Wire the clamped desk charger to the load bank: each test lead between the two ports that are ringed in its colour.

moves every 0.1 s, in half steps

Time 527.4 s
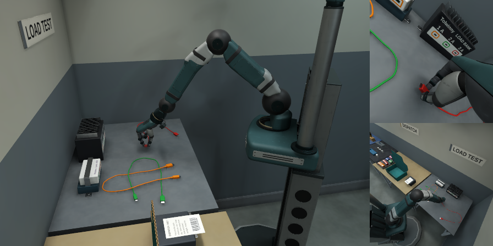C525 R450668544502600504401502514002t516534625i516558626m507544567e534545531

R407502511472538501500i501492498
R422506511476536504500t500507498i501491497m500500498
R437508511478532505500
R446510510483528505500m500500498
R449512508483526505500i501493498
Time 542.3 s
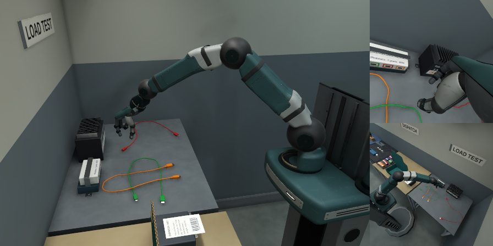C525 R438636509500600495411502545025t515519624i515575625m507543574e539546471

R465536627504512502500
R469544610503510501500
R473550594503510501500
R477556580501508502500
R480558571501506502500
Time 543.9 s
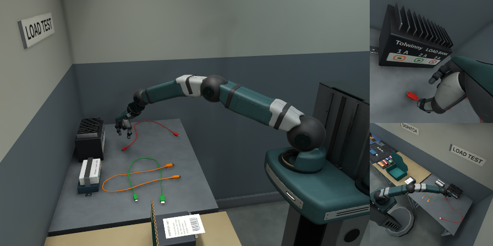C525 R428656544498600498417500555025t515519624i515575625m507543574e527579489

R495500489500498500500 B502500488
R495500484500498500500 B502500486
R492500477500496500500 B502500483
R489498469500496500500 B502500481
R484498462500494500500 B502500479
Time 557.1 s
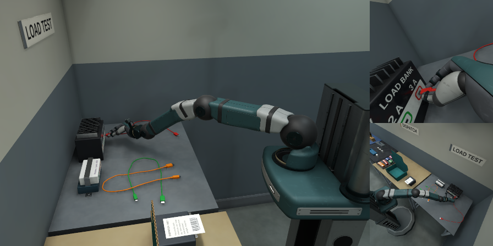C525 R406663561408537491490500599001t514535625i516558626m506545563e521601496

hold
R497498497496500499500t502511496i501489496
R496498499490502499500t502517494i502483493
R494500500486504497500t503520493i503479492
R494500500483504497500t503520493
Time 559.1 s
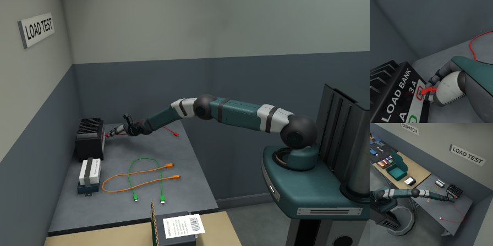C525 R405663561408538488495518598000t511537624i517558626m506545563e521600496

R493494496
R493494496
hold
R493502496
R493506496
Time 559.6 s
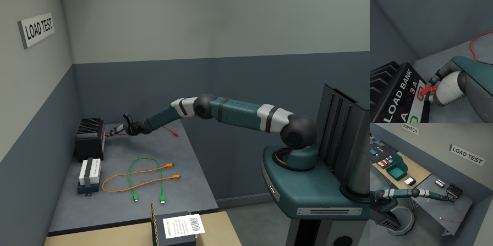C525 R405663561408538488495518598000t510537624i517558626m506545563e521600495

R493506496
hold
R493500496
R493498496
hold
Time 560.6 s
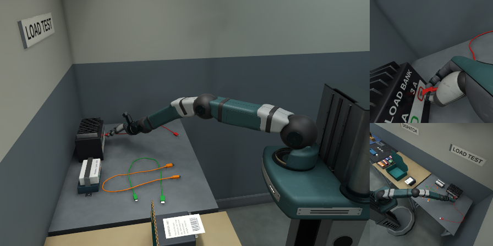C525 R405663561409540488495520598000t510537624i516558626m506545563e521599495

R493496493494500494500
R493502493493500493500
R493508493493500493500
R491508494
hold
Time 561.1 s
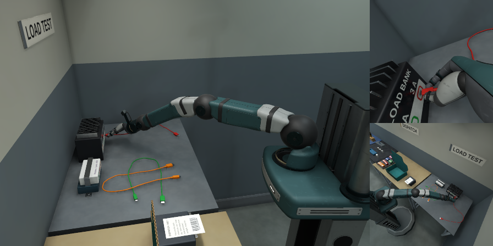C525 R405663561411543486497525597000t510538624i516558626m506545563e521600495

R493498493
R493492493
hold
hold
R491504494
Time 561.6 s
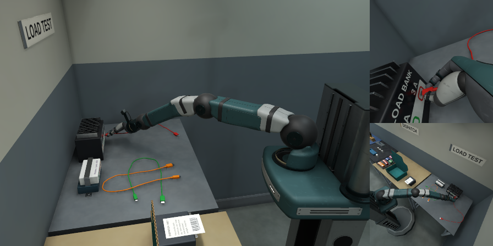C525 R405662561411543486497525597000t509538623i516558626m506545563e521599495

R491510494
hold
hold
R491498492
R491492492
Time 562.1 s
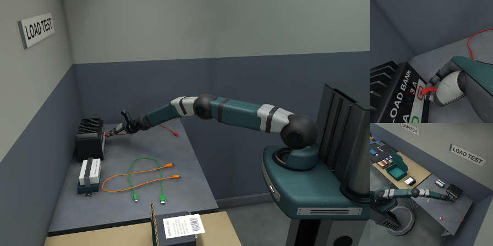C525 R405663561411543486497525597000t509538623i516558626m506545563e521600495

hold
hold
R491504494
R491510494
hold
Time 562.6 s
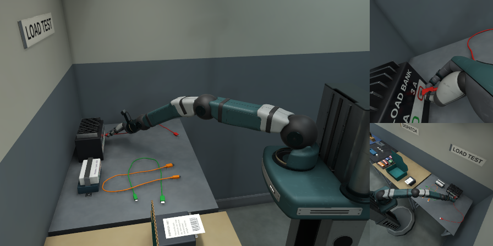C525 R405663561411543486497525597000t509538623i516558626m506545563e521600495

hold
R491498492
R491492492
hold
hold
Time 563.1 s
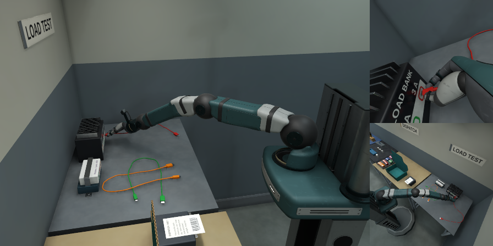C525 R405662561411543486497525597000t509538623i516558626m506545563e521599495

R491504494
R490510493
hold
hold
R491502492
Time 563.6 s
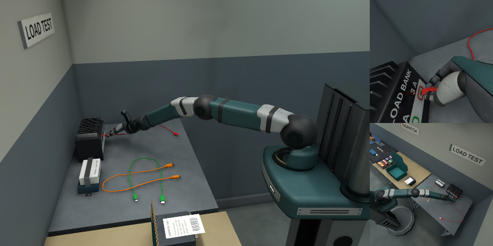C525 R405663561411543486497525597000t509538623i516558626m506545563e521600495

R491498492
hold
hold
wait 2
R490498493t509529487i506468484
R490496493
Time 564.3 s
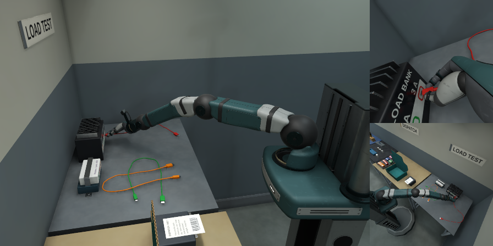C525 R404663561411543486497525597000t509538623i516558626m506545563e521600495

hold
R491500492
R490506490
R490510490
R490510490
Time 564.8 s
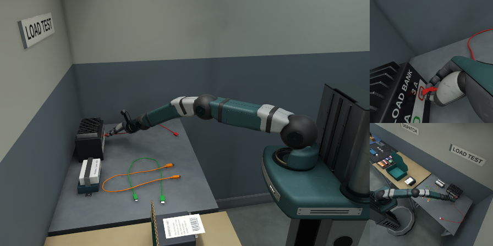C525 R404663561411543486497525597000t509538623i516558626m506545563e521600495

hold
R490500490
R491494492
R490494493
hold
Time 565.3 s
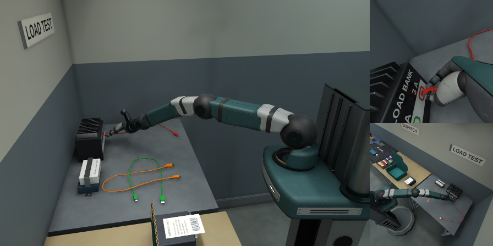C525 R404662561411543486497525597000t509539623i516558626m506545563e521600495

R490506490
R490510490
R490510490
hold
R490500490
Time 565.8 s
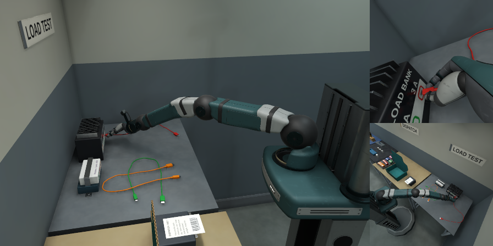C525 R404663561411543486497525597000t509539623i516558626m506545563e521601495

R489494492
hold
hold
R491506492
R491510492
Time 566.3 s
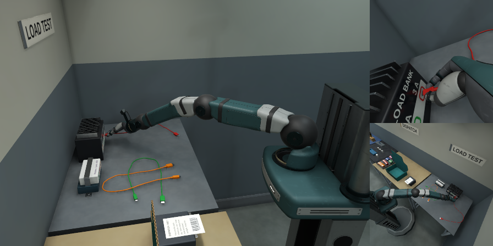C525 R404662561411543486497525597000t508539623i516558626m506545563e521600495

R490512490
R490508490
R490500490
R490494490
R490494490
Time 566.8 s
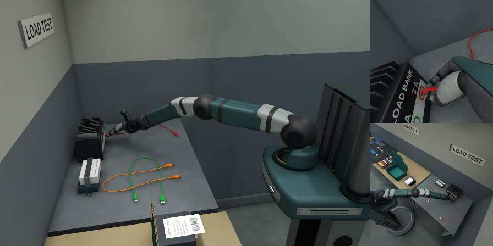C525 R404662560411543486497525597000t508539623i516558626m506545563e521600495

hold
R489506492
R489510492
R490510490
hold
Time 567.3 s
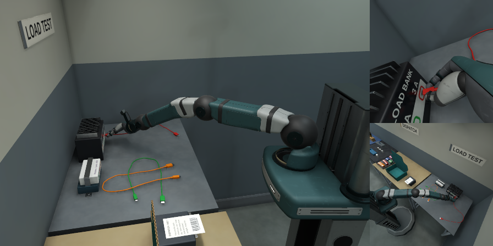C525 R404663561411543486497525597000t508539623i516558626m506545563e521601495

R490504490
R490500490
hold
hold
hold
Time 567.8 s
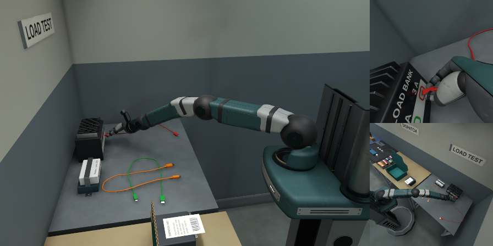C525 R404663560411543486497525597000t508539623i516559626m506545563e521600495

R490500490
R490498490
R490498490
R490500490
R490506490
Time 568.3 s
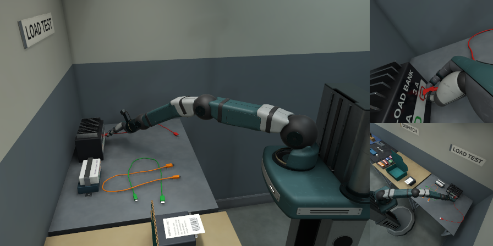C525 R404662560411543486497525597000t508539623i516559626m506545563e521600495

R490510490500498500500
R490512490
R490508490
R490500490
R489494489
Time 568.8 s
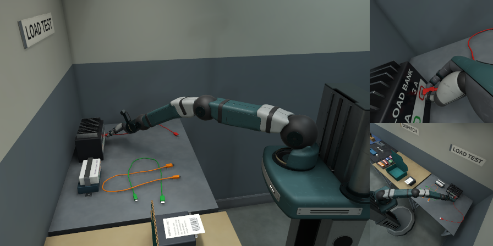C525 R404662560411543486497525597000t508539623i516559626m506545563e521601495

hold
hold
R490506490
R490510490
R490512490
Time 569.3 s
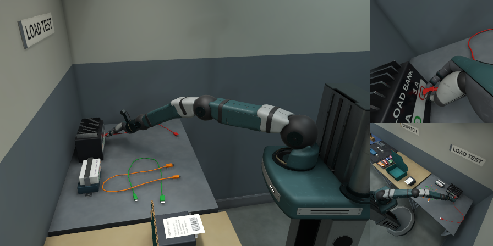C525 R404663560411543486497525597000t508539623i516559626m506545563e521601495

R490508490
R490500490
R489494489
hold
hold
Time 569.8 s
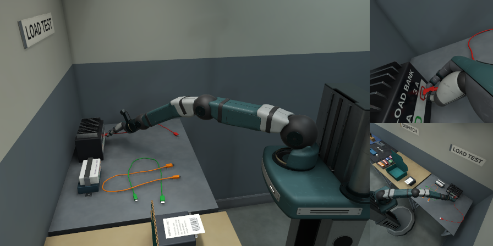C525 R404662560411543486497525597000t508539623i516559626m506545563e521600495

R490506490
R490512490
hold
hold
R489500489
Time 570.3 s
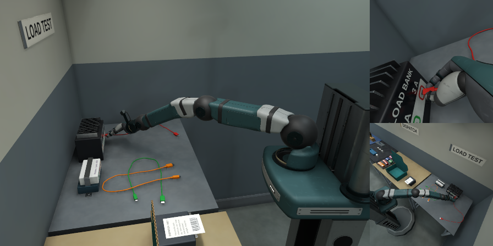C525 R404663560411543486497525597000t508539623i516559626m506545563e521601495

R489494489
hold
R490500490
R490506490
R490512490
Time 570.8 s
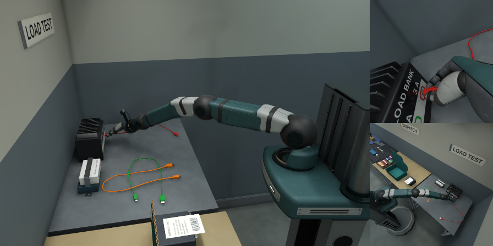C525 R404662560411543486497525597000t508539623i516559626m506545563e521600495

hold
hold
R489502489
R489500489
R490500490
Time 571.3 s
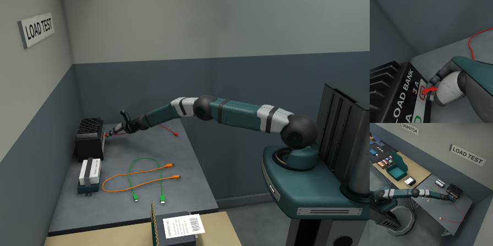C525 R404663560411543486497525597000t508539623i516559626m506545563e521601495

R490502490
hold
hold
R490500490503498500500
R490498490507496501500
R490498490510494501500
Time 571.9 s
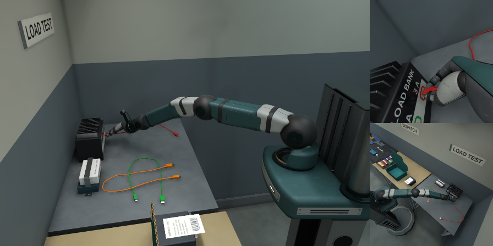C525 R404662560411543486496523597000t508539623i516559626m506545563e521600495

R490500490510494501500
R490506490508496500500
R490512490507496501500
hold
R489506489503498500500
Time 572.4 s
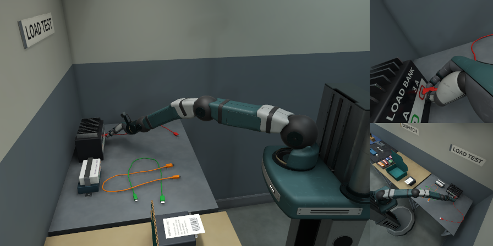C525 R404663560411543486493517598000t509539623i516559626m506545563e521601495

R489500489
R490494490
hold
R490500490
R490506490
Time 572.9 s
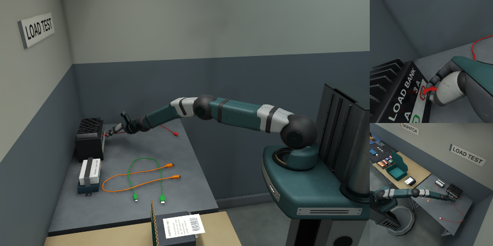C525 R404662560411544486493516598000t509539623i516559626m506545563e521600495

R490510490
R490510490
hold
R490500490
R489494489
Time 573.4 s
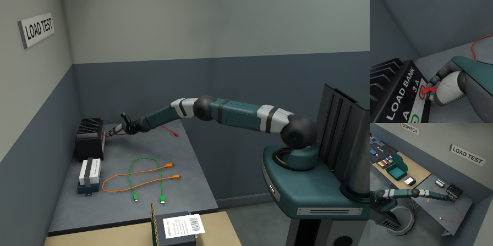C525 R404663560411543486493516598000t509539623i516559626m506545563e521601495

hold
hold
R490506490
R490510490
R490510490
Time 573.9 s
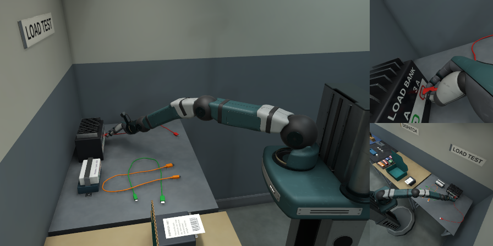C525 R404663560411543486493516598000t509539623i516559626m506545563e521601495

hold
R490504490
R489500489
hold
hold
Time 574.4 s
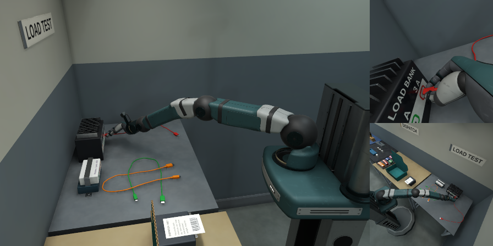C525 R403663560411543486493516598000t509539623i516559626m506545563e521601495

hold
R490502490
hold
R490500490
R490498490
hold
R489502492
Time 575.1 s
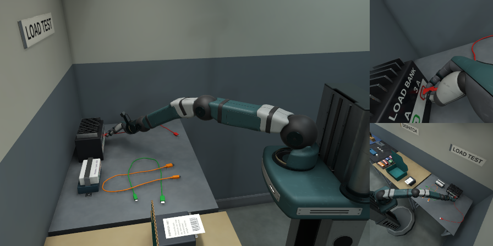C525 R403662560411544486493516598000t509539623i516559626m506545563e521601495

R490506490
R490508490
hold
hold
R489500489
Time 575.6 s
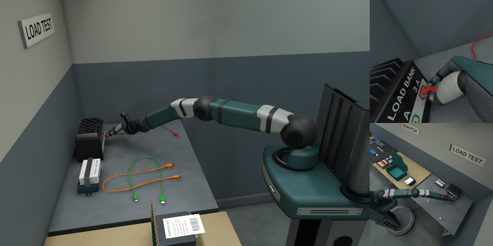C525 R403663560411543486493516598000t509539623i516559626m506545563e521601495

R489498489
R489498492
R489502492
R490506490
R490508490
